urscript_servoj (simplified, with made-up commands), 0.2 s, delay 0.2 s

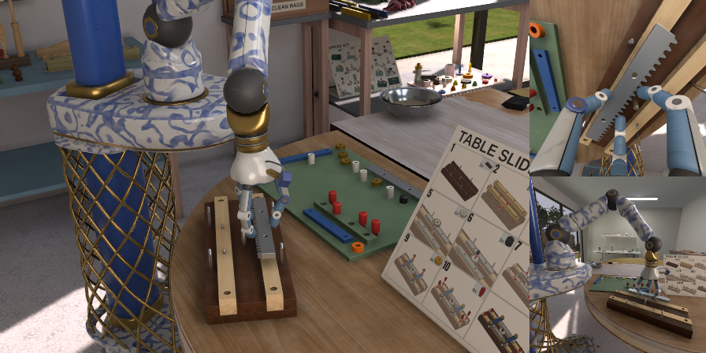R joints 13 50 -36 103 48 43 72, 435 -288 846, 5 4 -100, -85 -53 -7, 47, tips 0 -19 150, 30 23 147, -31 23 147. Torso joints 568. Base. Camera 937 -1207 1426, -43 80 -42, 89 45 -4
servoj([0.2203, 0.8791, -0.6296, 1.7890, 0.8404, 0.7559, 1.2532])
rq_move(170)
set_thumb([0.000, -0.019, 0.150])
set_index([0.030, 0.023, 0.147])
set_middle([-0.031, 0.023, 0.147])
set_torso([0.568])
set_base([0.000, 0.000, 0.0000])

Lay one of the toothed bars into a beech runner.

servoj([0.2229, 0.8800, -0.6229, 1.7960, 0.8485, 0.7428, 1.2449])
rq_move(197)
set_thumb([0.000, -0.008, 0.147])
set_index([0.029, 0.017, 0.147])
set_middle([-0.030, 0.018, 0.147])
